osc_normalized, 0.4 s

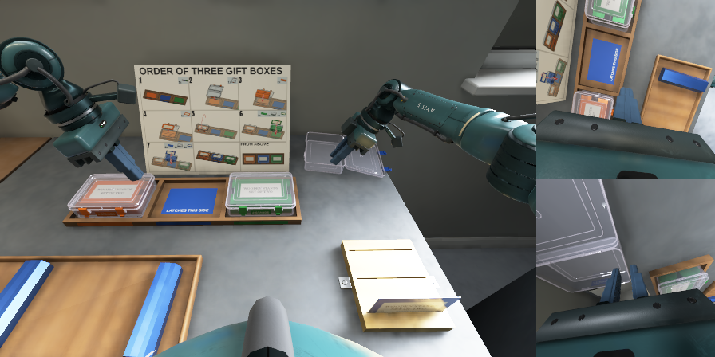R 648 -191 62, 8 46 -88, -99 16 0, 18. L 455 257 173, 3 -29 -96, -100 -1 -3, 0. Base. Head 0 43. Camera 112 0 478, 73 0 -68, 0 -100 0

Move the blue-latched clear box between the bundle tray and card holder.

[0.006, -0.004, -0.187, -0.012, 0.001, -0.016, 0.67, 0.000, 0.000, 0.000, 0.000, 0.000, 0.000, 1.00, 0.000, 0.000, 0.000, 0.000, 0.000]
